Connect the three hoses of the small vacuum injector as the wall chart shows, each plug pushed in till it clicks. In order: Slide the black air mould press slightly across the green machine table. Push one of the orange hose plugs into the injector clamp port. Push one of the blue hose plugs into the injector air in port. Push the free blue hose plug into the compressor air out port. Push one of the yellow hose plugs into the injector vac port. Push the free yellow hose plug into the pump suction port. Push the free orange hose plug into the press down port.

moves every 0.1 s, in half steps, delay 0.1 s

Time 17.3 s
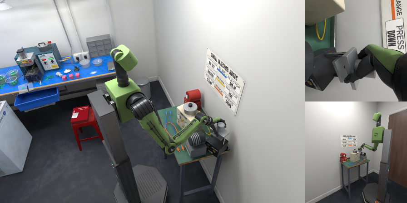C540 R604781488554576464555500583065t525502626i519582626m503580625r487585622e508763447

R500490527496490493500t492546496r500497500
R499490523496488491500i502481498m500495499r500493500
R501490522496490491500r500496500
R501490522r500504500
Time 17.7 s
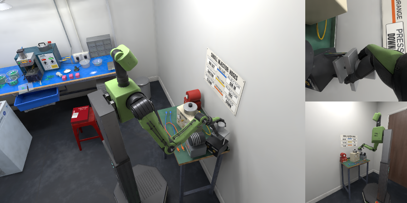C540 R604781489558573464552501586066t525500626i519582626m503580625r487582622e507764447

R501490522499494494500
hold
R501490522499494496500t491548495r500497500
Rr500493500
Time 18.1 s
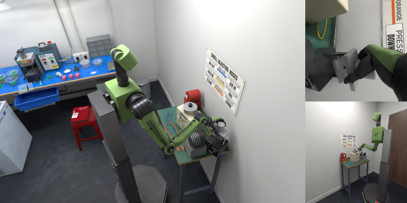C540 R604781489559572465551500586066t526500626i520582626m503579624r487587622e507764447

Rr500496500
Rr500504500
hold
R503492522
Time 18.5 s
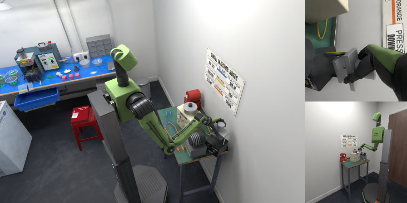C540 R604781489559572464551501586065t527500626i520582626m503579624r487585622e507764447

R506492517499494494500r500497500
R508492510r500493499
R509494504498496492500r500496500
R513494501498496492500r500504500
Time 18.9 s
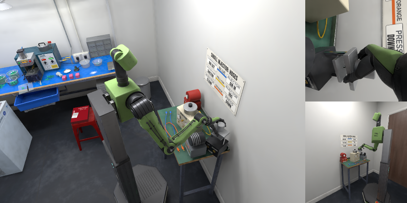C540 R604781488560571464551501586065t529501626i521583626m503579624r487582621e507764446

R514496499496494493500t491546496i499480497m501495499
R518496496496496493500
R520496496496496493500t487545496r500498500
R522496497498496492500t485544497r500494500
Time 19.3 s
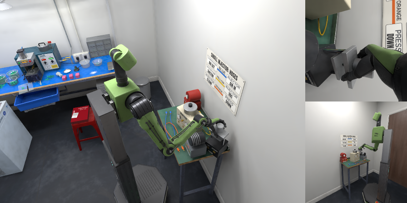C540 R604781485562569463551501586061t536503625i521582626m504576624r487587622e506764443

R522496497498496492500r500496500
R522498499496496493500i499481498r500503500
R522498499496496493500
R522498499
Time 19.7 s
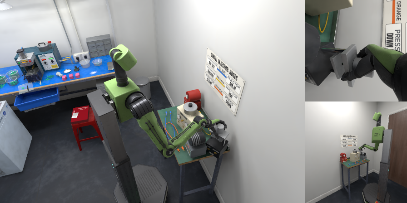C540 R604780483565567463549501587061t536503626i521582626m504576624r487585622e505764441

R520498500499498494500r500499500
R521498502r500495500
Rr500496500
Rr500503500
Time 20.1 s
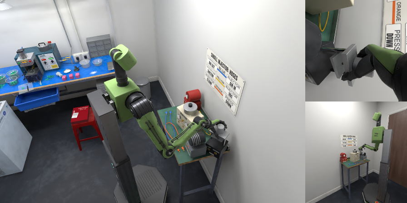C540 R605780483566566463549500587061t536504626i521582626m504577624r487583622e505764440

hold
hold
R524498505502504502500r500496500
R526496507506510507500r500492500
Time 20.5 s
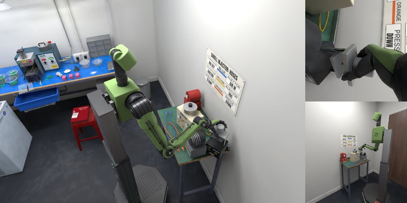C540 R605780483565566463549501587061t535504626i521582626m504577624r487587622e505764440

R526494507508512509500r500496500
R526494509508512510500r500504500
R526494507508514510500
R524494507508514510500
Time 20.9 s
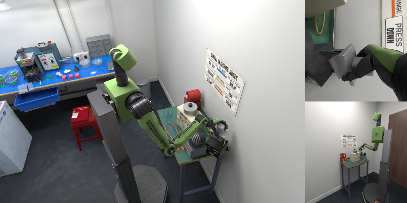C540 R605780483556573462556500583061t533504626i521582626m503578623r487584622e508763442

R522494506509514512500r500499500
R519494504509516512500r500496500
R519496504508514510500
R517496505508514510500r500502500
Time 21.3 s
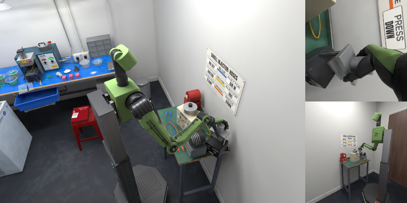C540 R606780484547580462564499577062t529503626i521582626m503578623r487584622e511762445

R517496505506514511500
R515496505506512509500
R513496501504510507500r500499500
Rr500496500
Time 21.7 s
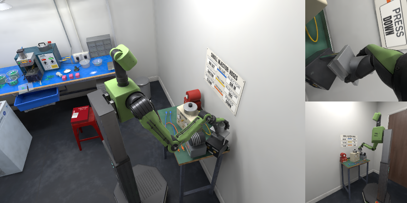C540 R606780485539584463570499571063t524503627i521582627m503580623r487586622e514760448

R512498499
Rt498544495r500503500
R512498499498502502500
hold
